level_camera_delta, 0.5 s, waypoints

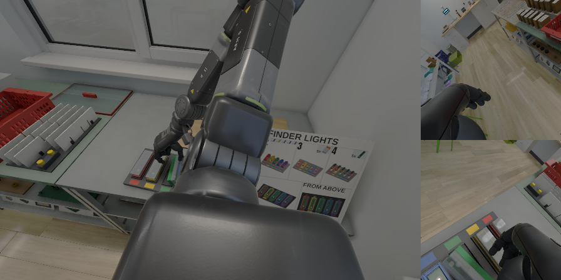R -122 498 356, 12 99 -4, -98 11 -16, 30, tips 15 16 125, 15 77 125, 7 43 74, -10 40 66, -21 39 60. L -522 77 -143, 0 100 0, 99 0 -15, 96, tips 15 12 123, 21 -106 124, 4 -106 125, -13 -107 122, -28 -104 102. Base. Head -81 47. Camera 602, 3 74 68, 100 -4 0

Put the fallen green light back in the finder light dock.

R506519498500522500501t500500500i500500500m500500500r500500500l500500500 L500500501500500500500 B500500500
